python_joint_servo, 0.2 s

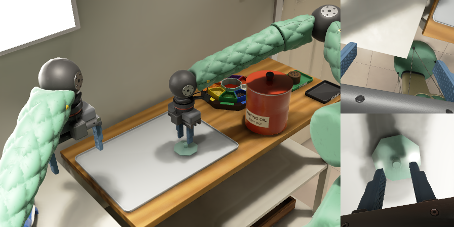R joints 115 35 -114 111 -74 76 -21, 709 -86 61, 0 -1 -100, -100 0 0, 35. L joints 118 66 -84 116 -65 112 -124, 584 365 319, 0 0 -100, 0 -100 0, 110. Torso joints 497. Camera -181 707 982, 64 -52 -57, -66 -75 -5
right.servo_j([2.013, 0.617, -1.983, 1.937, -1.293, 1.318, -0.359])
right.gripper.move(0.035)
left.servo_j([2.066, 1.155, -1.474, 2.033, -1.128, 1.957, -2.165])
left.gripper.move(0.110)
torso.move(0.497)

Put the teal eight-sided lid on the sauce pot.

right.servo_j([1.998, 0.622, -1.987, 1.941, -1.309, 1.303, -0.357])
